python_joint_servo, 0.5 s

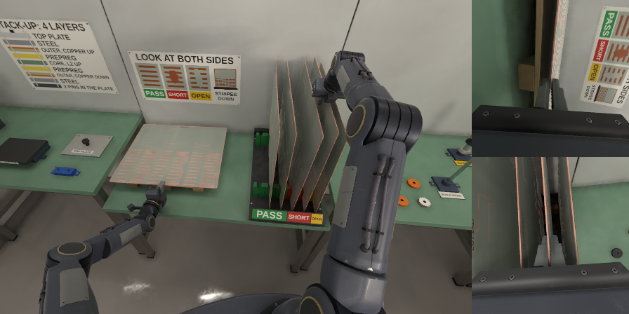R joints 15 45 -14 43 -6 54 -6, 685 -504 441, 48 -17 -86, -33 -94 0, 2. L joints 33 104 35 49 -65 -33 -106, 744 158 61, 93 -30 -20, 19 -6 98, 4. Torso joints 590. Base. Head -14 47. Camera 52 -20 924, 66 -16 -73, -24 -97 0
right.servo_j([0.258, 0.783, -0.243, 0.756, -0.096, 0.942, -0.096])
right.gripper.move(0.002)
left.servo_j([0.572, 1.823, 0.608, 0.859, -1.139, -0.576, -1.849])
left.gripper.move(0.004)
torso.move(0.590)
base.move(0.000, 0.000, 0.000)
head.move(-0.242, 0.819)

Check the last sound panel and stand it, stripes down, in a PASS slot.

right.servo_j([0.267, 0.790, -0.242, 0.813, -0.095, 0.869, -0.097])
right.gripper.move(0.000)
left.servo_j([0.715, 1.805, 0.599, 1.053, -1.178, -0.720, -1.939])
left.gripper.move(0.000)
torso.move(0.591)
head.move(-0.241, 0.818)
